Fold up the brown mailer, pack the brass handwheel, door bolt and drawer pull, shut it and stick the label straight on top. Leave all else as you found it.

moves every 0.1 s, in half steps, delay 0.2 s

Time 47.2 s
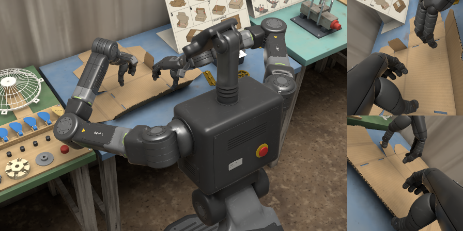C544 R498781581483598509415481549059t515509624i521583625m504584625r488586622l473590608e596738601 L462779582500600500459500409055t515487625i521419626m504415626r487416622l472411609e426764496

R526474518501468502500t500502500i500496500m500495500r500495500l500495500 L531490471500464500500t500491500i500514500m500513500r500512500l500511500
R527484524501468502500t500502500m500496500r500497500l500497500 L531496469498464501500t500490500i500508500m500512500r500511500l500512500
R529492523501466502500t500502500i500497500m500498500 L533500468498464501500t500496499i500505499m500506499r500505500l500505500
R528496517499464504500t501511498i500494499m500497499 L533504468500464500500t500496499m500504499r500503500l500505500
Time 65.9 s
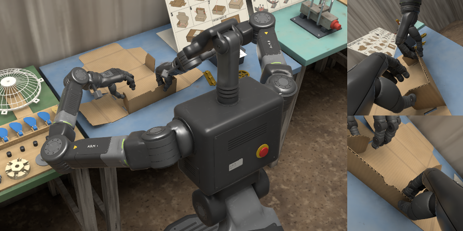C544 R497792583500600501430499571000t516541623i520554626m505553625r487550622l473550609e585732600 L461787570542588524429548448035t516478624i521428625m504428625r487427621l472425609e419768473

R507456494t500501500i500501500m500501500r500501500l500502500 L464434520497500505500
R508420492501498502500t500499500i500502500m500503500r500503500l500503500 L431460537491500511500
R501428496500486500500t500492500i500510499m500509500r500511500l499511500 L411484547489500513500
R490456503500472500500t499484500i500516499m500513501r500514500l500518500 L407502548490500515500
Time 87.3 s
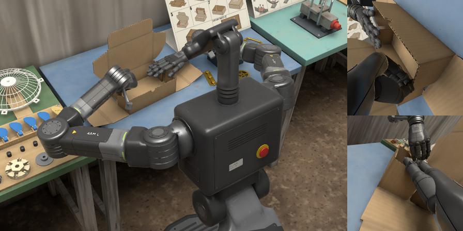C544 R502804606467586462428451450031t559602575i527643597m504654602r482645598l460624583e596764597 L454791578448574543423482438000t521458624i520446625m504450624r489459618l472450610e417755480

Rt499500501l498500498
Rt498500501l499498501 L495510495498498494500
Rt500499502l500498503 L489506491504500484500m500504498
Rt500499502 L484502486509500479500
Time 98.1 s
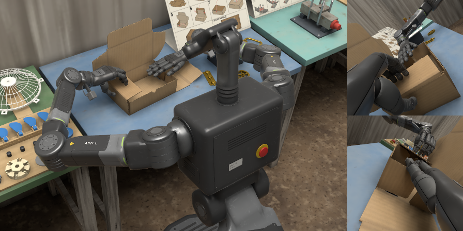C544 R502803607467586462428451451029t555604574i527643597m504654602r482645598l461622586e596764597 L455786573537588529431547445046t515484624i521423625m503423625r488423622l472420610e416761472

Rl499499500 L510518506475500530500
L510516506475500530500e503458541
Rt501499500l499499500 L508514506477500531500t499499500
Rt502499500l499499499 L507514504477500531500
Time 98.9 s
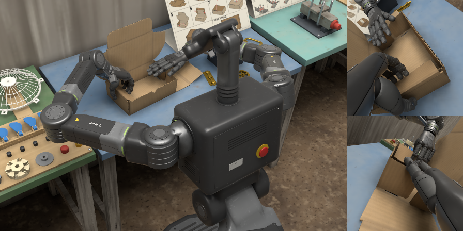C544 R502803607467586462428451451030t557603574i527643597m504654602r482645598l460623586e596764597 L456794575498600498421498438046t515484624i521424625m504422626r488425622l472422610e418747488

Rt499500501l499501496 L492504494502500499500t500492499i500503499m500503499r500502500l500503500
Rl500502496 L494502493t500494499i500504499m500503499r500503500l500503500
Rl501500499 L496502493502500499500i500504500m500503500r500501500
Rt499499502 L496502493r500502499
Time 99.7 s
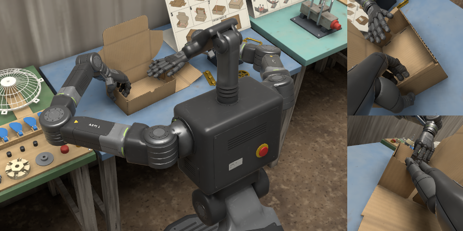C544 R502804606469586460427452452029t555604574i527643597m504654602r482645597l459624581e595764597 L454796574499600499421499439032t515474623i521427625m505427625r488429621l472429610e418748486

Rt501499501r501500500l500498503 L496502495t500498500i500504500m500503500r500501500l500502500
Rt500499501r500500501l500498503
Rr500500501 L499502498497500503500i500504500
Rl500498503 L502508499491500511500t500498499i500505499m500504499l500502500
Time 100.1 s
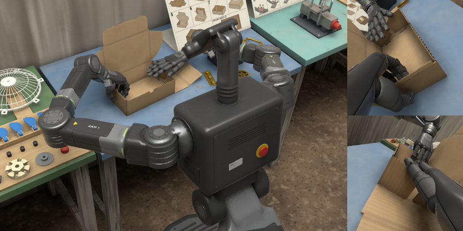C544 R502804606468586461427451452030t556604575i527643597m504654602r483645597l460624582e595764597 L453796573500600500421500438029t515472623i521429625m505428625r488429622l472431610e417749485

L502512501486500516500t500497500r500501500
Rt499500500r500500499l500498504 L502516501484500519500
Rl500497504 L502518499484500519500t500495499r500501500
Rt502500500r500500499l500496505 L502516499486500516500t500494498i500503500r500501500e510482530
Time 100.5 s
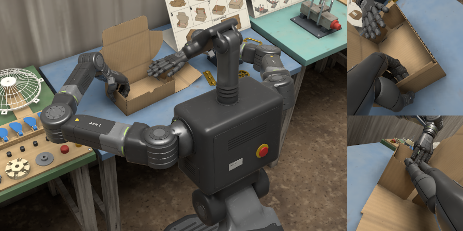C544 R502804607468586461427451452030t555603575i527643597m504654602r483645598l460624583e595764597 L453798573492599494422490439025t515472623i521432625m505431624r488430622l472433610e418747488

Rt501500499 L502512499489500513500t501492498i500504500m500502500r500501500l500501500
Rr500500501l500496504 L502508499t501491498i500505499r500501500
Lt501490498m500502500r500502500
Rl500497504 Lt501488497i500504499
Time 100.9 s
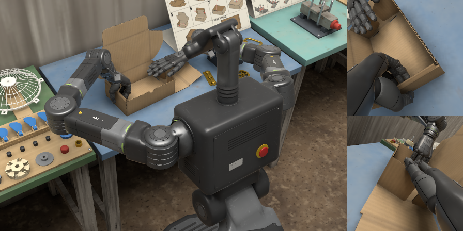C544 R502803607468586461428451451030t556603575i527643597m504654602r483645597l460623584e596764597 L453799573482597486423477440023t515471623i521433625m505432624r488431622l472434610e420744493

Rt500501500l500497504 Lt501487497i500505500m500502500r500502500
Rl500497504 Lt501487496i500506499r500502500l500501500
Rr500500499l500497503 Lt501485496i499507499m500503500
Lt502484495i499507498m500504499r500502499l500502500
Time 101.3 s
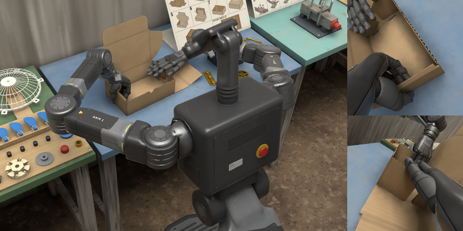C544 R502803607467586462428451451030t556604574i527643597m504654602r483645598l460623585e596764597 L453799573481597486424477440021t515470623i521434625m505433624r488433622l472434610e420744494

Rt501500500r500500499 Lt502483495i500508498r500502499
Lt502481494i500508498m500504499
Rt499500500l500498503
Rt497501501 L501504498509500504500t502479493i499509498
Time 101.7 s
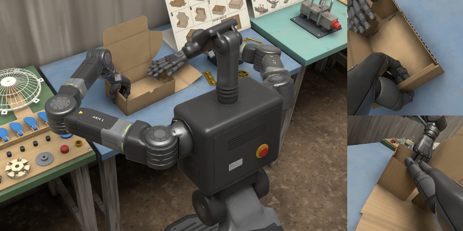C544 R502803607468586462428451451029t556604574i527643597m504654602r483645597l460622586e596764597 L453800573481597486424476440019t515469623i521435625m505434624r488435621l472436610e420744494

L501504498522502506500t502478492i499510497m500505499l500501500
Rt496501500 L501502498531502508500t502478492i499511497r500501500
Rt501500500 L502502499535504507500m500506498
L502502499535504507500t503480493r500501500
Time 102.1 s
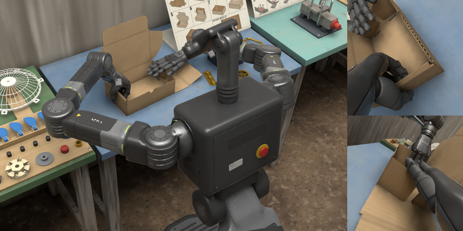C544 R502803607467586462428451451029t554604575i527643597m504654602r483645597l460623585e596764597 L452800573478598496424480438017t515467623i521436625m505435625r488436621l472437610e419744490

L502502499535504507500t503481493i500511497m500505498
Rl500496504 L502502499536502509500t503482494r500501500
L502502499538504508500
Rl500497502 L502500499538504508500i499510497r500501500
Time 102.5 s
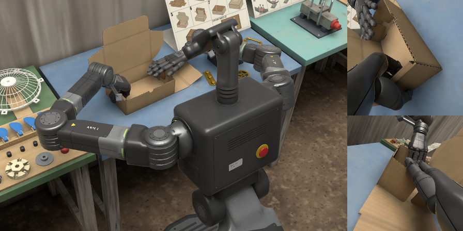C544 R502803607467586462428451451029t555604574i527643597m504654602r483645597l460623585e596764597 L452800573474594520423492437014t514466622i521436625m504436625r488436621l472437610e416747480

Rl500498501 L502500499535504507500t504484494
Rl500498502 L502500499535504507500
L502500499536504509500
L502502499526502505500t504483494i500511497m500505499r500502500l500502500e501516473
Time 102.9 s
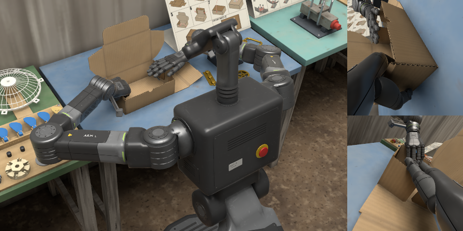C544 R502804607468586461427451451029t555604574i527643597m504654602r483645597l461621586e596765597 L451800574470585544422504438013t514465622i521437625m504436625r488436621l472437610e414751470

L502504499
L502508499
Rl499498503 L502510499
L502512499t504482494i499509497m500503499r500503499
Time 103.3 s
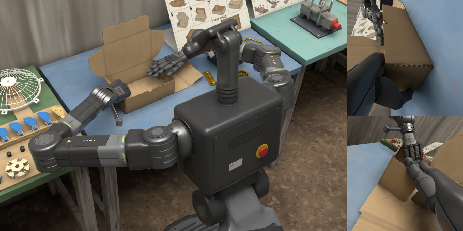C544 R502803607468586461427451451029t555604574i527643597m504654602r483645597l461621586e596764597 L451800574468577555421511440012t515465623i522438625m504437625r488437621l472438610e414754465

Rl499499502
Rl500499501
Rl500499501 Lt505482494
Rl500499501
Rl500498503
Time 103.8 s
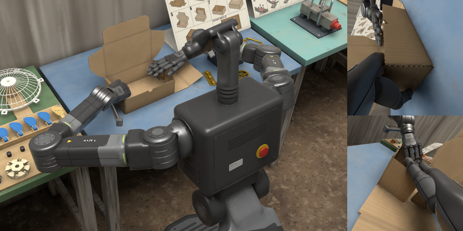C544 R502803607467586462428451451029t555604574i527643597m504654602r483645597l460624584e596764597 L451800574468577555421511440012t514465623i521439625m504438625r487438621l472438610e414754465

hold
Rl500496505
Lt506482494
Rl500495505 L500512500
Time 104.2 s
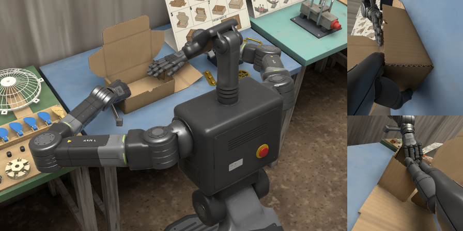C544 R502803607467586462428451451029t555604574i527643597m504654602r483645597l460625583e595764597 L451800574468577555421510440012t514465623i521439625m504438625r487438621l472438610e414754465

L500514500
Rl500498502 L500516500t506482493
Rl500498502 L500518500
hold
Rl500498502 Lt503483494i499509497m500504498l501501499
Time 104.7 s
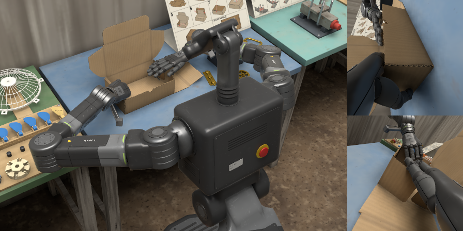C544 R502803606468586462428451451029t555604574i527643597m504654602r483645597l460622586e596764597 L451800574468577555421511440012t515465623i521439625m504438625r487438621l472438610e414754465

Rl500498502
Ll500502500
Rl500498503 L500518500l500501500
hold
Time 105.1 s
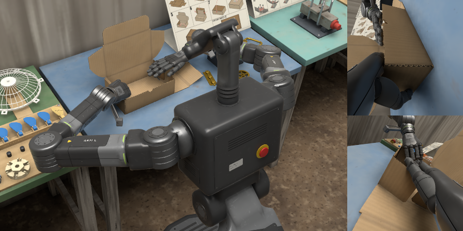C544 R502803606468586461427451451029t555604574i527643597m504654602r483645597l460621586e595764597 L451800574468577555421510440011t514465623i521440625m504438624r487438621l473439609e414754465

Rl500498502 Lt503484494
Rl500499502 L500520500t503485495i500507498m500503499r500501500
Lt503487496i500506498
L499522498m500502499
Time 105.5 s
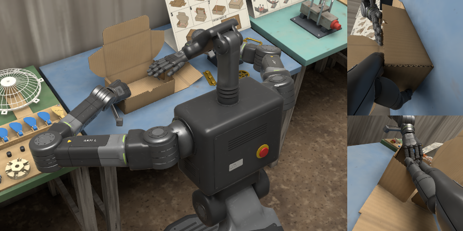C544 R502803606468586462428451451029t555604574i527643597m504654602r483645597l460623585e595764597 L451800574468577555421510440011t513465623i521440625m504439624r487438621l472439609e414754465

Rl500498502 L500524500t503488496i499505498
Rl500497503
Rl500496504 L499524498t503488497
Rl500497503
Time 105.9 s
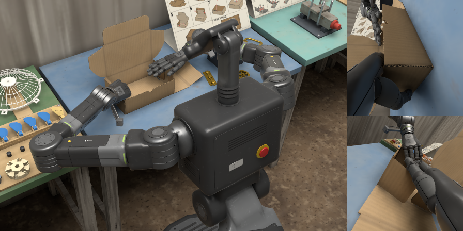C544 R502803606467586462428451451029t555604574i527643597m504654602r483645597l460624583e595764597 L451800574468577555421511439011t513466623i521440624m504439624r487438621l472439609e414754465

Rl500497503 Li500504499m500501500
Rl500498502 Lt504488497
Rl500498501
Lt504488496r500501500
Rl500499500 L498526499t505478491i500510496m500504498r500503499l501501500
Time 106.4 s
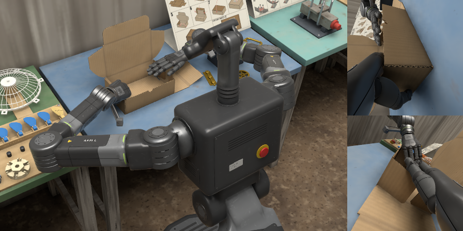C544 R502802607467586462428451451029t555604574i527643597m504654602r483645597l460622586e596764597 L451800574469578555421511439011t513466623i521440624m504439624r487439621l472439609e414754465

Rl500499500 Lt506471487i500514494m500506497r501504499l501502500
Rl500499500 L498526499
Rl500499499 Lt506471487i499512495m500506498
Rl499500498 Lr500503499l500502499
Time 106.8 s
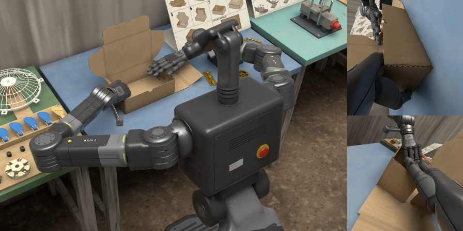C544 R502802607467586462428451451029t555604574i527643597m504654602r483645597l460623586e596764597 L451800574468578554421510439007t513465622i521443623m504441623r488440621l473440609e414754465

Rl499500498
Rl499500498 L498526499507504502500
Rl499501497
Rl499501497
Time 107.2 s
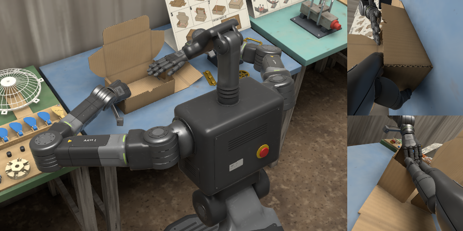C544 R502803607467586462428451451029t555604574i527643597m504654602r483645597l460624584e596764597 L451800574468578554422510439006t512464622i521445623m504443623r488441621l472440609e414754465

Rl499501496 Lt506476490i500508497m501503499l500501500
Rl500501497 Lt505480492i500506498m501502499r500501500
Rl500501497 L498528499t505482494i500505499m500501500
Rl500501496 Lt505484495i499504499
Rl499501496 L498528499t504484495
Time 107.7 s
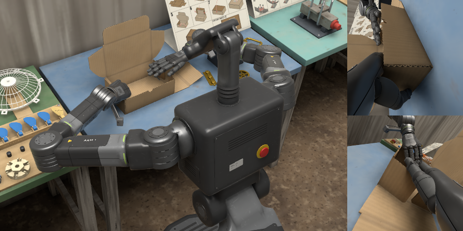C544 R502803606467586462428451451029t555604574i527643597m504654602r483645597l459627580e596764597 L451800574468578554421510439006t512465623i521444624m504442624r488441621l472440609e414754465

Rl499501497 Lt504485495i500503498m500500499
Rl499500497
Rl499500498 Lt504486496
Rl500500498 Lt504487496i500502499
R501496498l500500498 L496514499507506502500t502494499i500501500
R501476498l500499499 L495496497507512502500t500501500i500499500m500499500r500499500l500499500
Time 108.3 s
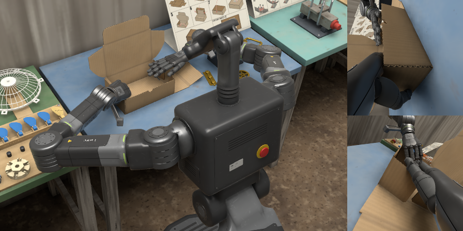C544 R502803606468586461427451451029t555604574i527643597m504654602r483645597l459628578e595764597 L451800574468578554421510439007t512465623i521444623m504442623r488441621l472440609e414754465

R499448498l499500498 L494486500507512502500i500499500
R499424496l499500498 L494482502t500501499i500499499m500498500r500498500l500497500
R503414495l500499501 L500484500t500501500i500499500m500498500r500497500l500497500
R503416497l501498502e504462507 Lt500502500i500497500m500496500r500496500l500496500
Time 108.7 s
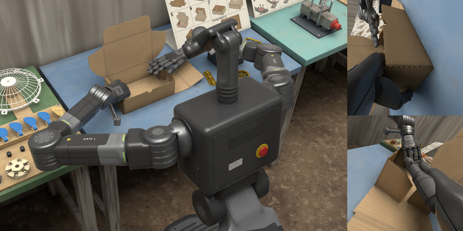C544 R502799607469587461427452452029t555604574i527643597m504654602r483645597l459627580e596763597 L451799574470578556418510443012t512468623i521441624m504440623r488440621l472439609e413752465

R501442498l501499501e500470506 Lt501504500i500494501m500494501r500493500l500492500
R502476499 Lt502505500i499493501l500493500
R502498499l500501499 Lt503504501i499494501
Li499496501m500498501
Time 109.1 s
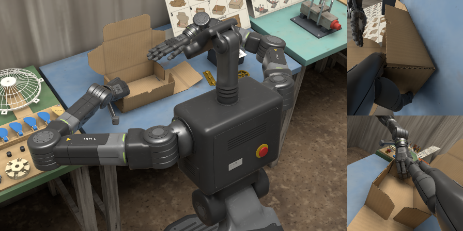C544 R502782606469587461427452452029t555604574i527643597m504654602r483645597l460623586e598755599 L451797574471576558418511444024t513474624i521434625m504434624r488433621l472432609e413751464

L501498498i500498500
Rl500501498
Lt501498500i500501500
Li500500499
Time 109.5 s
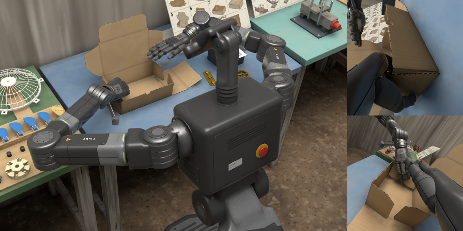C544 R502782606469587461427452452029t555604574i527643597m504654602r483645597l460624585e598755599 L450797574471576558418511444033t515478625i520428626m504432625r488431621l472429609e413751464

Rl500501499 Lt500493499i500503499m500501500r500504500l500504500
Lt500491498i500505499m500502499
Lt500491498
Rl499501498 L501500498m500503499
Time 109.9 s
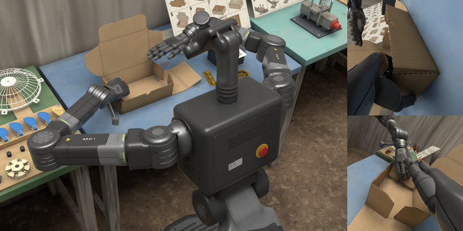C544 R502782606469587461427452452029t555604574i527643597m504654602r483645597l461622586e598755599 L450797574471576558418511444032t516477625i521428625m504432625r488432621l472430609e413751464

hold
Lt500495499i500504499
R503510497500502500500l500501499
R505540488503508503500l500502498 Lt500496499
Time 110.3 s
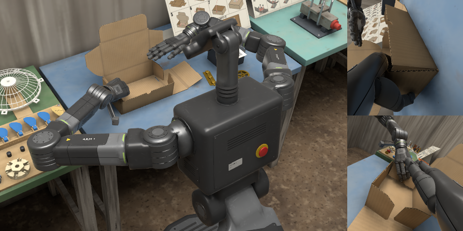C544 R502782606469587461427452452029t555604574i527643597m504654602r483645597l460623586e598755599 L450797574471576558418511444027t515473624i521429625m504432625r488435621l472433609e413751464

R507570481507512504500 Li500503500
R509584479508514506500l500502498
R507578481508512506500e531534485
R505560488e516522489 Lr500501500l500501500
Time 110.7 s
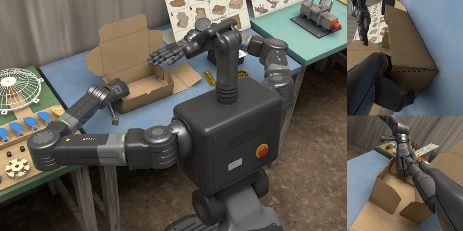C544 R503792604465587465425452455029t555604574i527643597m504654602r483645597l460624585e604761597 L450798574471576558418511444028t515474624i521430625m504433625r488435621l472433609e413751464

R499538496 L500498500
R492522502500502500500 Lt500496500m500501500
R489514505l499499501 Lt500497500
R488516508 Li500502500
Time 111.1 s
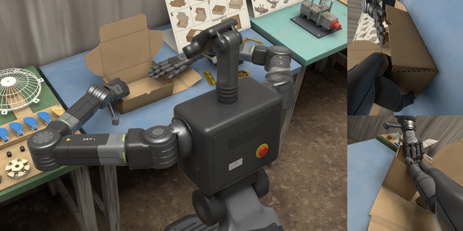C544 R503803602462587469424451456029t556605573i527643597m504654602r483645597l461625583e605765595 L450797574471576558418511444028t515474624i521430625m504433625r488436621l473434609e413751464

R489516507496500495500l497498502 Lt501498500i500501500
R496514501489500491500t501499502l497497503 Lm501500500
R503512495484500486500l496497503 Lt500499499
R505516495t501499502l496496504
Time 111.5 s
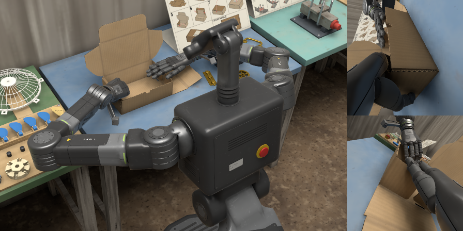C544 R501803603461587469425450457029t555605574i527643597m504654602r483645597l462626582e603766595 L450797574471576558418511444028t515475625i521430626m504433625r488436621l473434609e413751464

R505518496491502490500t499500500l495496503 Lt500499500m499500500
R505520496493502489500t501500500l495495504 Lm499501500
R506520498t499501499l494495504 Lt501497500i500502499
R504520499493500489500l494495503 Li500501499
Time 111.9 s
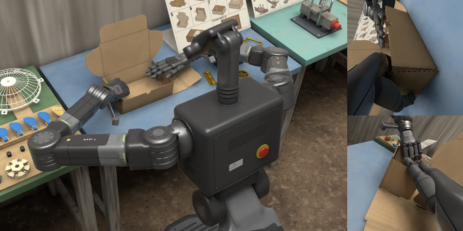C544 R501803602462586465424450459030t557603575i527643597m504654602r483645597l462625583e603766595 L450797574471576558418511444029t515475624i521430626m504432625r488436621l473434609e413751464

Rl494496502 Li500502500r500501500l500501500
Rl494496502
Rl494497501
Rl494497500 Lt500498500i500501500
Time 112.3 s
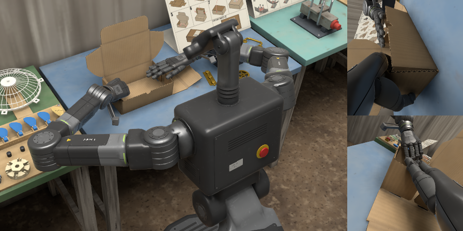C544 R502803602463586465424450458029t556604574i527643597m504654602r483645597l461625583e603766595 L450797574471576558418511444028t515475625i521430625m504433625r488436621l473434609e413751464

R502520501t500500501l494498500
R504516499l495498499
R507512494t500499502l497495503
R508510492t499499502l498496503
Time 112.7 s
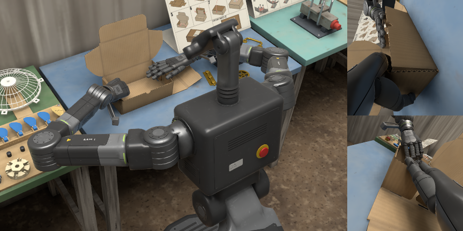C544 R502804602464586465423451459029t555605573i527643597m504654602r483645597l457625581e603766595 L450797574471576558418511444028t515475625i521430626m504433625r488437621l473435609e413751464

R506510492t501498502l498497504
R505510495499500498500
R503512495504500499500t503497502l499498504
R501514498504500499500t503497502
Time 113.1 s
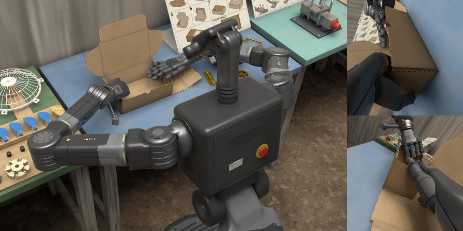C544 R502804601465586463422451460028t553605574i527643597m504654602r483645597l455623581e604766595 L450797574471576558418511444028t515475625i521430626m504433625r488437621l473435609e413751464

R501516498504500499500l501497504
R500516500t506497503l502497504
R501516502t508496503l502498504
R500516500t504497504l503498503
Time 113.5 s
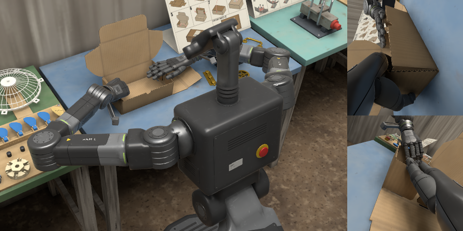C544 R502804601462586466423450459029t553605573i527643597m504654602r483645597l455623583e604766595 L450797574471576558418511444028t515475625i521430626m504433625r488437621l473435609e413751464

Rt500498504l503498504
Rl503497504
Rt501497504
hold
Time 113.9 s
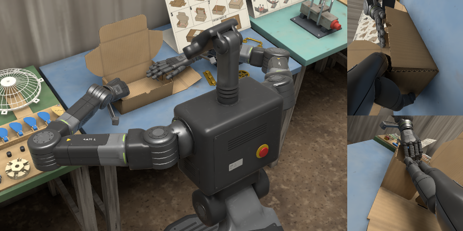C544 R502803602462586466423450459029t556604574i527643597m504654602r483645597l460624584e604766595 L450797574471576558418511444028t515475625i521430626m504433625r488437621l473435609e413751464

Rt503497503
R503516495t503497502l498497503
R497516490t503497502
R492516486t504497502
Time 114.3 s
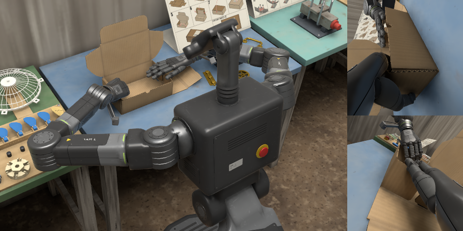C544 R502803602462586466423450459029t554604575i527643597m504654602r483645597l462623585e604766595 L450797574471576558418511444028t515475625i521430626m504433625r488437621l473435609e413751464

R489516484t502498502l498497503e488498503
R490518486t503498502
R490516486
R491516488
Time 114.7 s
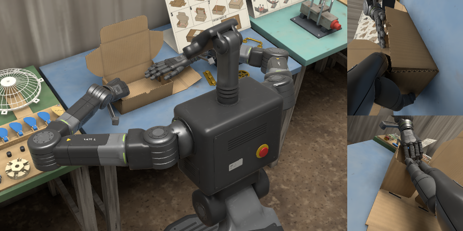C544 R500803601462586466423450459029t555604574i527643597m504654602r483645597l461622586e603766595 L450797574471576558418511444028t515475625i521430626m504433625r488437621l473435609e413751464

R495516491t503497502
Rl499498502
hold
hold
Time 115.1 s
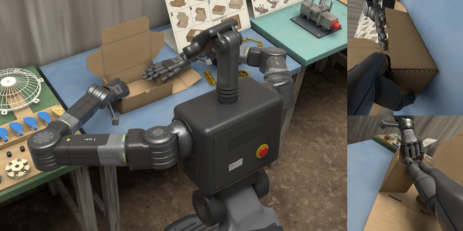C544 R497804599462586466423451459030t556604574i527643597m504654602r483645597l460621586e601766596 L450797574471576558418511444028t515475625i521430626m504433625r488437621l473435609e413751464

R502514493t501498503l500499502 L498504501500504500500t500496499i500502499
R502514491 L494506500500508500500t501489497i500506498m500503499
Rl500499501 L492508500t502480494i500510497m500505498
Rt500499503l500499501 L494508500t503476492i499512497m501506498
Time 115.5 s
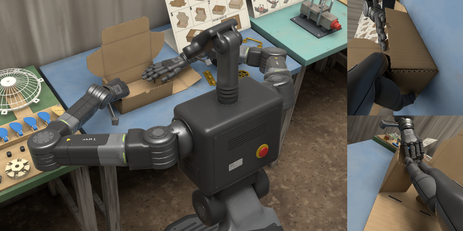C544 R497804599462586466423451460030t556603574i527643597m504654602r483645597l460622586e601766596 L450798574471576558417511445027t515474625i521431625m504433625r488437621l473435609e413751464

Rt502498503l500500501 L499510498500502500500
R503514497501498498500 L501510498t503482494i500508498m500504499r500501500l500502500
Rt501497503 L502514499m500504499r500502500
L501518498t504482494i500507498m500505499r500503500l500502500
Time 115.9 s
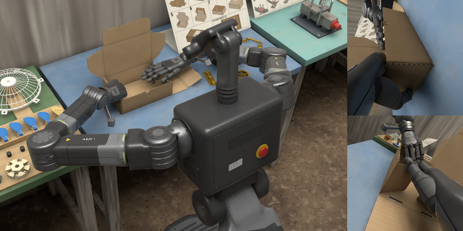C544 R497804599462586466423451459030t557603574i527643597m504654602r483645597l460624584e601766596 L448799574473576559416511447011t515465622i520439623m505438623r488437621l473435609e413750463

Rt501498503 L501520498
Rt501498503l501497503 L501524498l500501500
Rt501498502 Lt503482493m500503499r500503499
Rt501498503
